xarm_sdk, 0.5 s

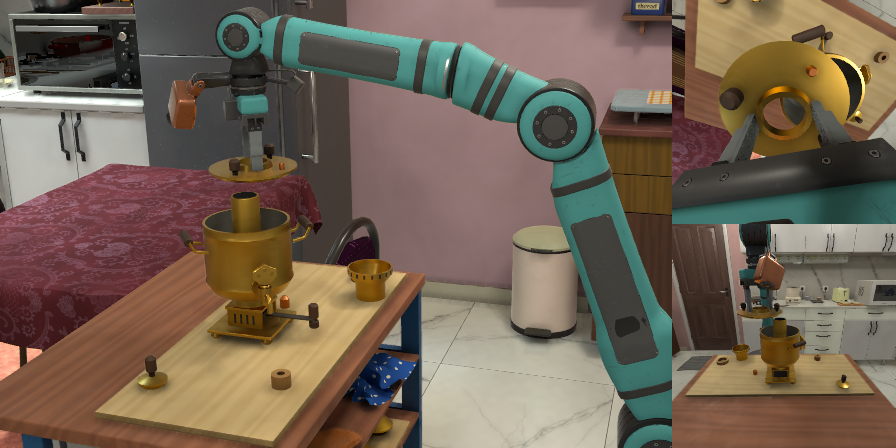R 763 -199 314, 0 -1 -100, -26 97 -1, 67. Camera 589 1464 722, 2 -95 -31, -100 -1 -3
arm.set_servo_cartesian([763.1, -198.9, 314.0, -179.6, -0.2, -165.0])
arm.set_gripper_position(517)

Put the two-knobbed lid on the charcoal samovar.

arm.set_servo_cartesian([774.3, -129.3, 299.1, -179.8, -0.1, -158.4])
arm.set_gripper_position(441)
